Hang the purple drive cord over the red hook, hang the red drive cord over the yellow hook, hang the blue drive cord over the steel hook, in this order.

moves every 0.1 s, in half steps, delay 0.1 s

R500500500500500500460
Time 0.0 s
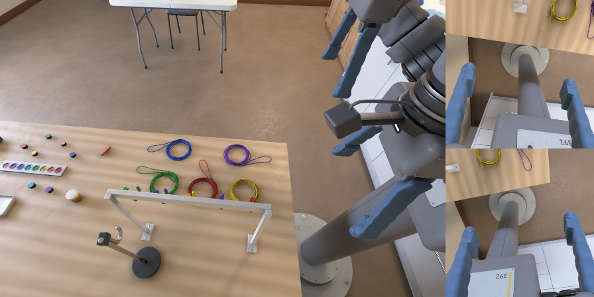C554 R562568348500600500512500599124e574532426 L552576284500600500511500599124e545533204

R494510504500510500460
R486528510500528500460
R474550517500550500500
R463570522500568500500
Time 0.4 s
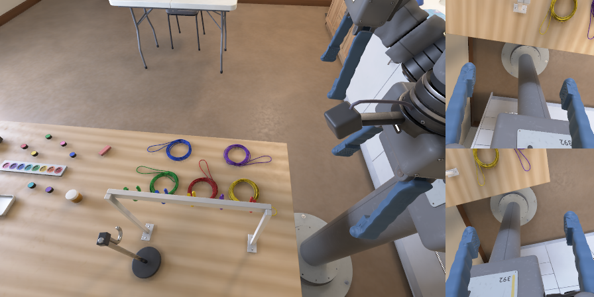C554 R561570349500600500521500598119e574533426 L552576284500600500511500599124e545533204

R458582526500580500460
R455588529500586500460
R454590531500588500466
R455590529500588500500
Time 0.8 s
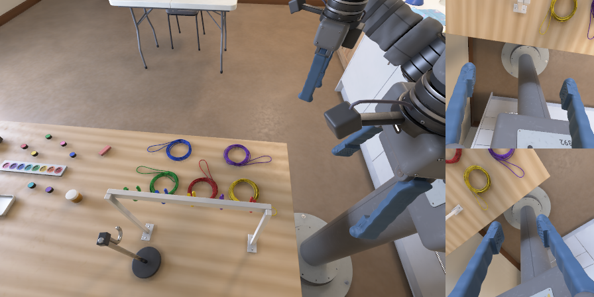C554 R554584354501600500561500579036e573542430 L552576284500600500511500599124e545533204

R455590529500588500500
R455588529501588503500e500572519
R454588531501588503500
R454590531501588503500
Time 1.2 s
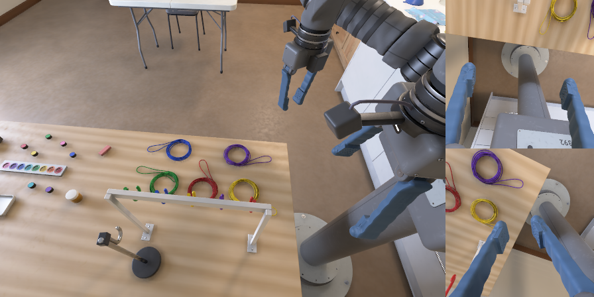C554 R546598358501600500592499539034e573554434 L552576284500600500511500599124e545533204

R453590529500588500500
R453590529500588500500
R453590529502588501500
R455590529501588503500
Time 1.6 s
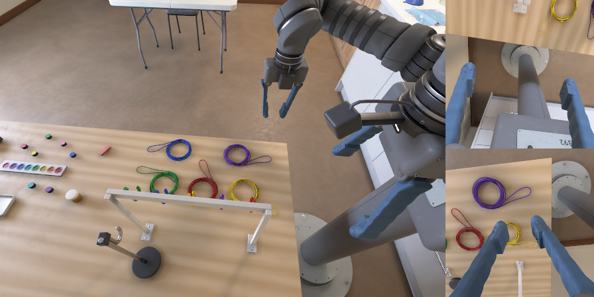C554 R538613363501600499599499490034e574565436 L552576284500600500511500599124e545533204

R454590531501588503500
R454590531501588503500
R454590531499590502500e510572501
R455590529499590502500e509572497
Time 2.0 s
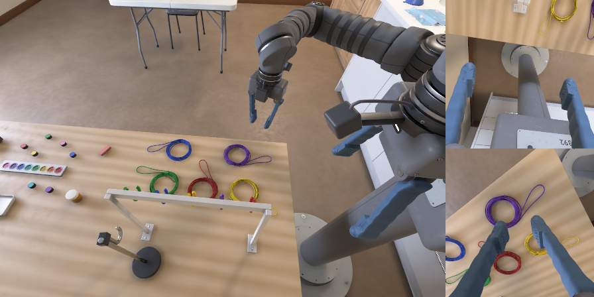C554 R530628368501600500582499443034e575576437 L552576284500600500511500599124e545533204

R455590529500588500500e508570494
R455588529502588501500e507566492
R455588529502588501500
R455590529501588503500
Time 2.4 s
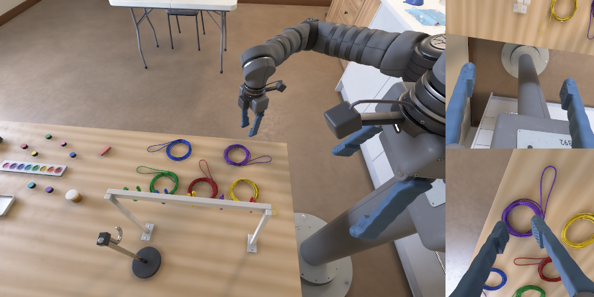C554 R523643373501600500543499410034e576587437 L552576284500600500511500599124e545533204

R457584528501582503500
R463572524501570503500
R474550517501550503500
hold
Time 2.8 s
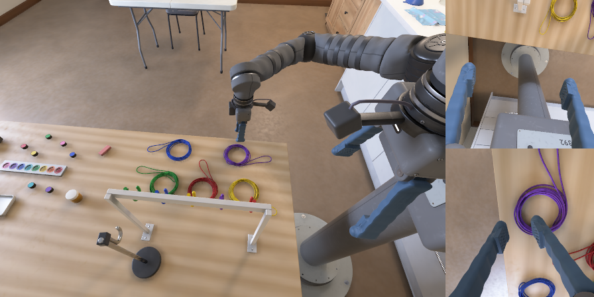C554 R516656378501600500499500400034e577597434 L552576284500600500511500599124e545533204

R494510504
hold
R500500500500500500500
hold
hold
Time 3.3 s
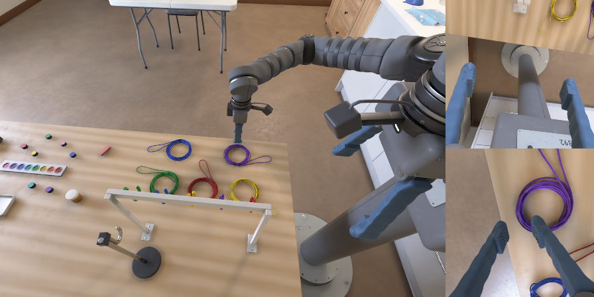C554 R515659379500600500491500400034e577599434 L552576284500600500511500599124e545533204

R492532499
R487562500
R487582500
R492576499e501526490
R496552499e502512494
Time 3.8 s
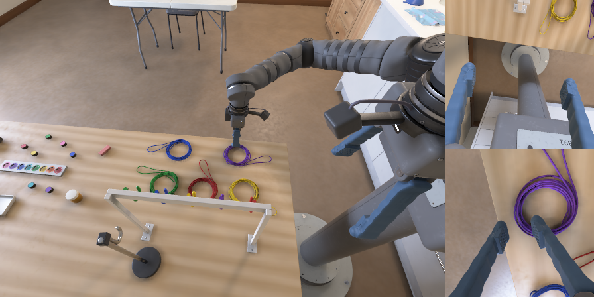C554 R513666378501600500491500400034e577603432 L552576284500600500511500599124e545533204

hold
hold
hold
hold
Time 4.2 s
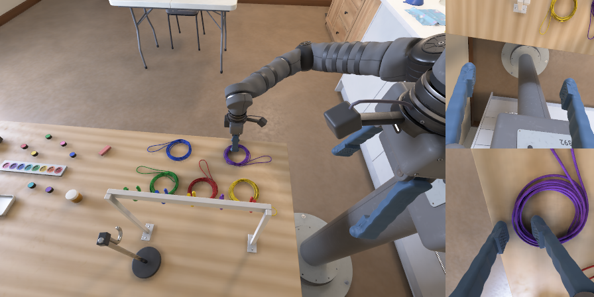C554 R513673378500600500491500400034e577605431 L552576284500600500511500599124e545533204

R500502500
R500506500
R500510500500502500500
R500512500
R499514502
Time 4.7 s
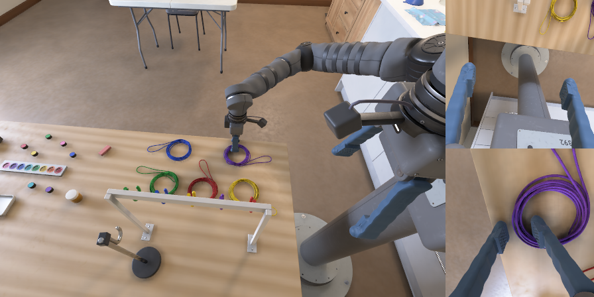C554 R513673378500600500491500400034e577605431 L552576284500600500511500599124e545533204

R500500500500500500500
hold
hold
hold
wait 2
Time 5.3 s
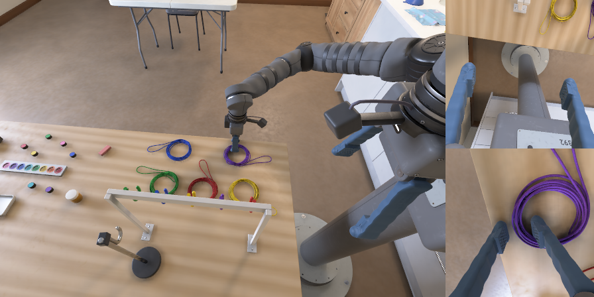C554 R513673378500600500491500400034e577605431 L552576284500600500511500599124e545533204

R499502502500500500490
R498502506500500500490
R500502519500500500490
R500504538
R505502563496500501500
R507502576489500501516
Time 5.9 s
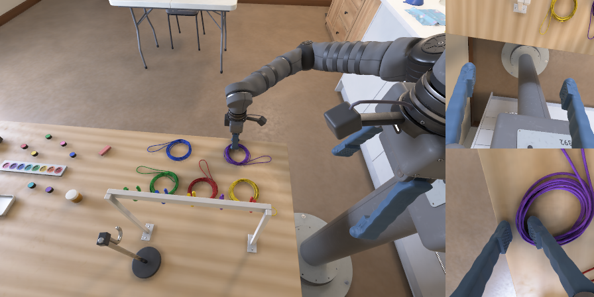C554 R513674382500600500491500400024e578605432 L552576284500600500511500599124e545533204

R513504582478500497500
R514504574468498494518
R515506549464496488500
R513506523461496485512
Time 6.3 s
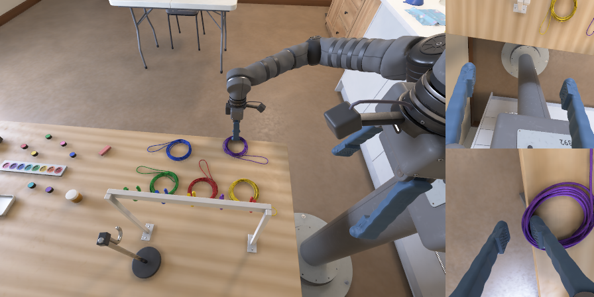C554 R515674394502599487491487401041e587603439 L552576284500600500511500599124e545533204

R511506499459494484500
R506506487457494484500
R503506478457494484500
R499506470456494486496
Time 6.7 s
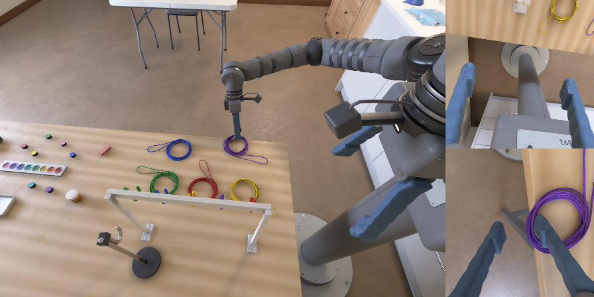C554 R517675395512593464492465407044e589604440 L552576284500600500511500599124e545533204

R498506461456492488500
R498506461456492492481
R499502472466494495500
R500496487480498498470
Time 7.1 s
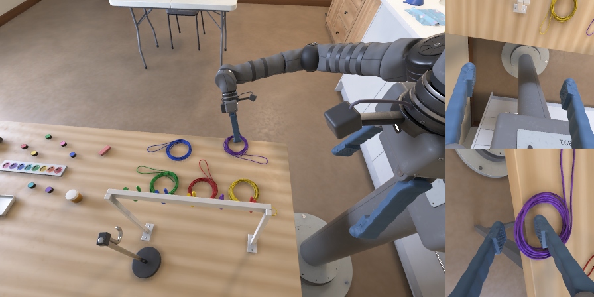C554 R516676389520580443493443418035e585608435 L552576284500600500511500599124e545533204

R501496504
R502498513500502500486
R503496511
R503498509
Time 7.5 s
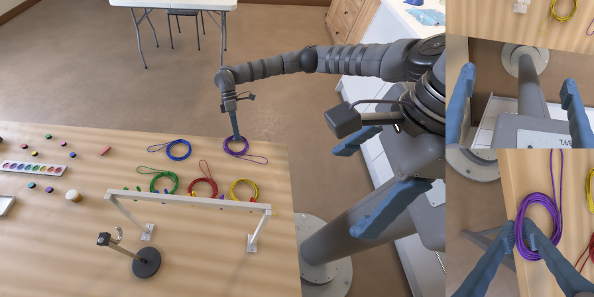C554 R516675388520575438493437422002e584609434 L552576284500600500511500599124e545533204

hold
hold
hold
R500500500
hold
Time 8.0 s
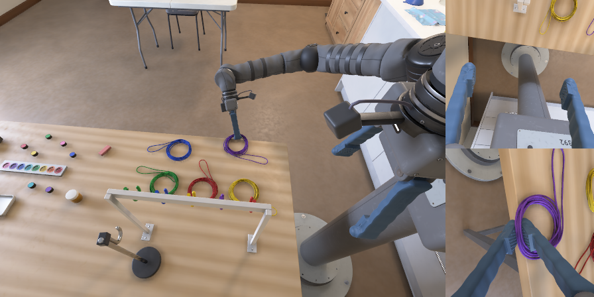C554 R517674389520576438493438422000e585609435 L552576284500600500511500599124e545533204

hold
R498484493
R497466482
R495438463504500501500
R495420444506500502500
